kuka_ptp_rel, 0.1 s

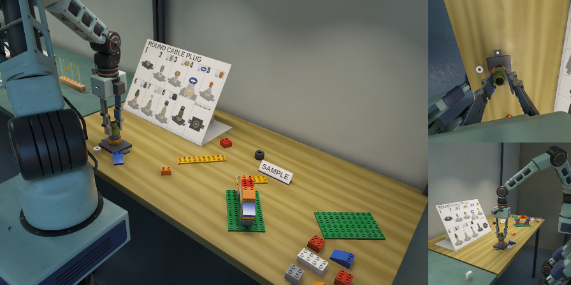R joints -65 45 -38 98 36 50 98, 437 318 79, -1 1 -100, 100 5 -1, 34. Torso joints 334. Base. Camera -255 -509 661, 73 45 -52, 56 -83 6

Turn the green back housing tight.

PTP_REL {A1 1.47, A2 -1.22, A3 2.28, A4 0.20, A5 -2.19, A6 -1.10, A7 -8.06}
GRIP(28.2)
